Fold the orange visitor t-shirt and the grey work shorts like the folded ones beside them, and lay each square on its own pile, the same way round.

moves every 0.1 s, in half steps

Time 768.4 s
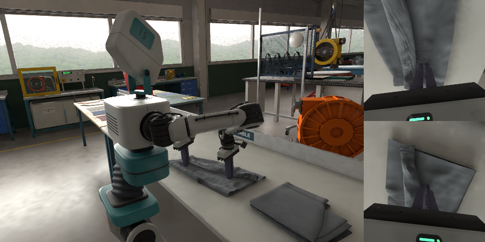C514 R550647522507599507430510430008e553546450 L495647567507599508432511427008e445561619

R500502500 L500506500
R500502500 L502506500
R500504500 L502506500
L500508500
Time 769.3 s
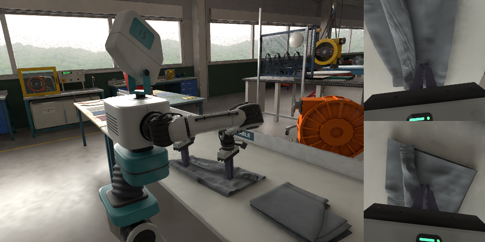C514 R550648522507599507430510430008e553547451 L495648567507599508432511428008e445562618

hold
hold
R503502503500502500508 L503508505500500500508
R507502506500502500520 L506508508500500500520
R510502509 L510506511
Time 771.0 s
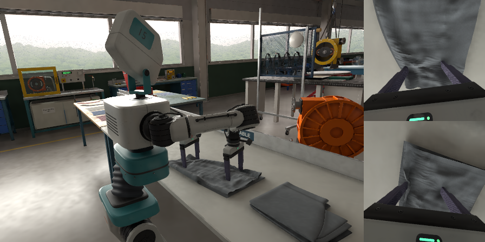C514 R558647530504600504429506430112e552550458 L503648575503600504432505427112e445561619

R512502511500500500514 L511508513502500499514
R513502513 L513506515502500499500
R512502511 L509508512
R508502508500500498497 L508506510
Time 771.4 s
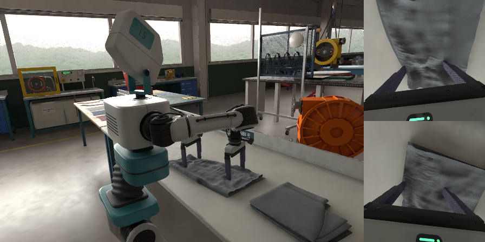C514 R561647532504600504429506430126e551551460 L505648577503600503432504427126e445561619

hold
R502502500500500500496 L503506505
R502502500502500500509
hold
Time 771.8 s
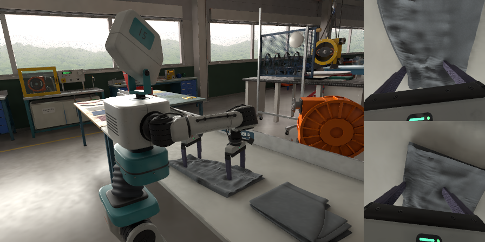C514 R561647532504600504429506430123e551551461 L505648577503600503432504427126e445561619

hold
hold
hold
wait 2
R500496500 L501500504
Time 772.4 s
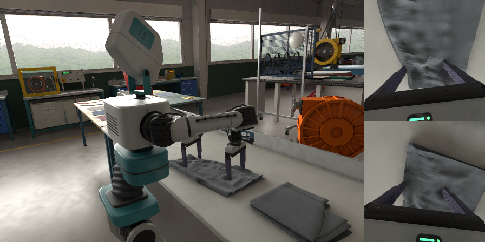C514 R561647533504600504429506430125e551551461 L505648577503600503432504427126e445561619

R500488500 L501490504
R502472500 L501474502
R502460500500500498497 L500458500
R500454502499496498500 L500452498500496498500e498474501
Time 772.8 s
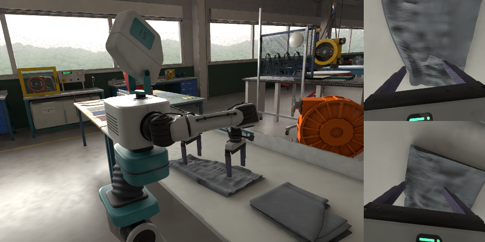C514 R561642532505600505429507430125e551548459 L505643577504600504432506427125e444559619

R500454502498490500489 L502452499500490500489e500472502
R501456504499480498500 L503458497498482500500e502476500
R503462505497474497491 L504460491498474501480
R506460510495470497500 L507460487498470501500
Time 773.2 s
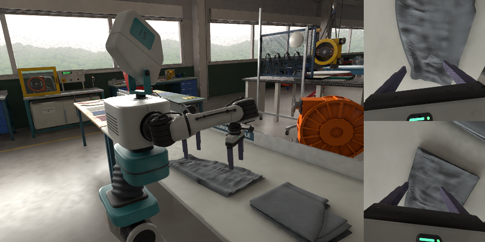C514 R561632533506600504439507421105e551543459 L506633576503600504442505419116e445553619

R505464514495468497491 L510464484498470500481
R508466520497468495500 L514468483500470500500
R509470523497470495491 L518468477498470500491
R511472525495470497500 L519470474498470500500
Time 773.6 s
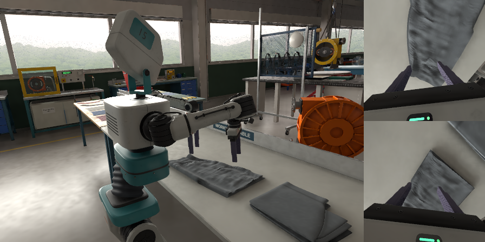C514 R563625537508600502460505409087e550540463 L509625572503600503462504407088e449551617

R512472529495468497491 L521474470498470501491
R515476532497468495500 L524478467498472501500
R517478535497470495491 L527480463498472500491
R518482539497470495500 L529482462498470500500
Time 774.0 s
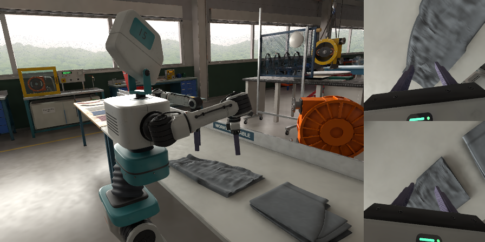C514 R566619544511599501483503401069e547540470 L514620565502600503484503401070e456549613

R519486543497470495493 L530484458498470500492
R519490543497470495500 L532488458498472500500e540490468
R517492541497474497495 L532492460498474500496e536488469
R517496535497478497500 L527496465498480500500
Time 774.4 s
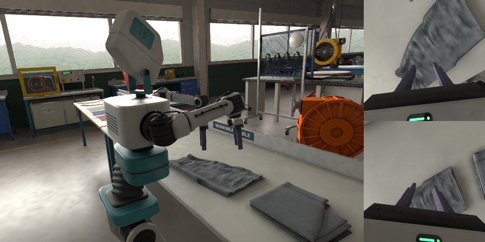C514 R570616553513599501505500400057e543541480 L521617556501600502506502400058e465546606

R514498530499482496500 L521500470498484500500
R510498521499488496500 L515500479500488500500
R506500512500494498500 L509500488500494500500
R503500507500496500500 L503500495
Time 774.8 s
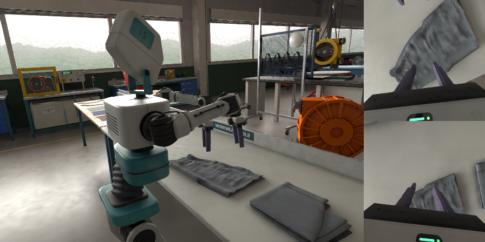C514 R572616558514599501515499401057e540543486 L524617551500600501515501401058e469546602

hold
hold
hold
B499500500
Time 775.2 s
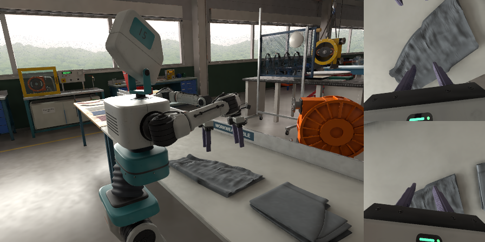C514 R572616558514599501516499401057e540543486 L524617551501600501515501401058e469547602

B491500500
B479500500
B470500500
B473500500
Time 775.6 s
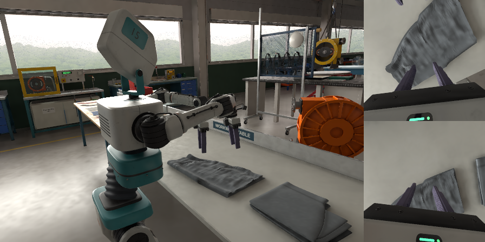C514 R564616553514599501516499401057e533543482 L516617546501600501515501401058e463547598

B487500500
L505502503500498500500 B498500503
L505504503 B502500509
R500502500 B500500516
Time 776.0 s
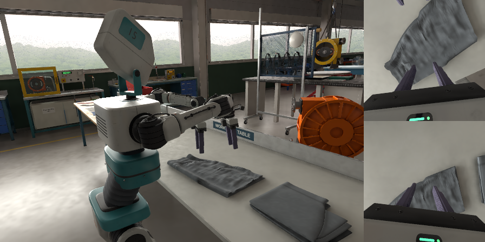C514 R561616555514599502517499402057e530543482 L514617547501600501518501402058e458546597

B499500523
B498500530
B497500536
R500500502 L500500502 B497500542
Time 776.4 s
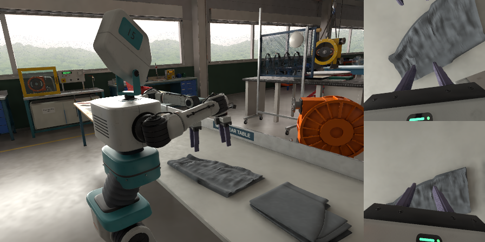C514 R553616568514599503527499404057e529543490 L506617555501600501527501404058e448546599

B497500548
B497500553
R500500502 B496500558
L498500500 B495500563
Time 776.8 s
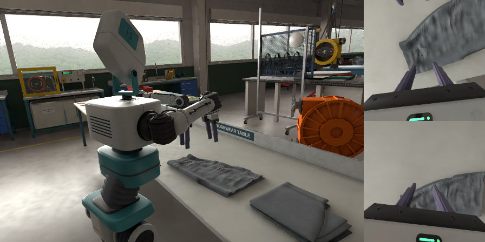C514 R535616587513599505543499410057e525543507 L492617567501600501543501410058e428546600

B495499567
B496499571
B496500574
L500500502 B495500577
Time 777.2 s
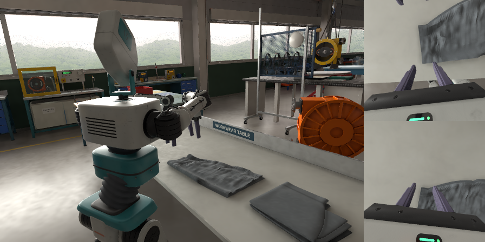C514 R508616608512599508561499421057e516543527 L470617579500600501561501421058e401547597

R498500501 B494500580
B494499582
B495499582
B495500583
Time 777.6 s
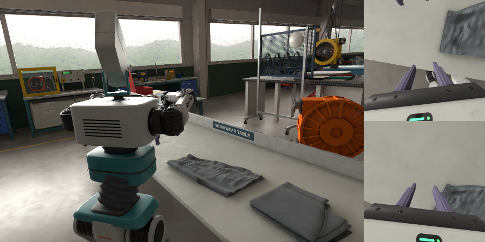C514 R473616623509599510579499439057e501543546 L443617585500600502579501439058e372547586

B495500584
B495500583
B495499582
B494499581
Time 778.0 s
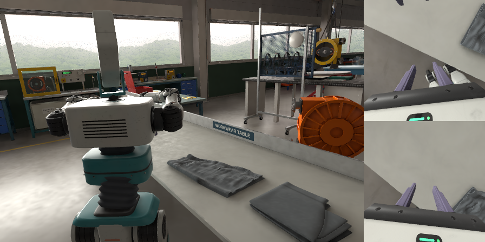C514 R434616630507599513592499461057e481543562 L415617586500600501592501461058e345547568

B494500579
B495500576
B496500573
R502500500 B496499570
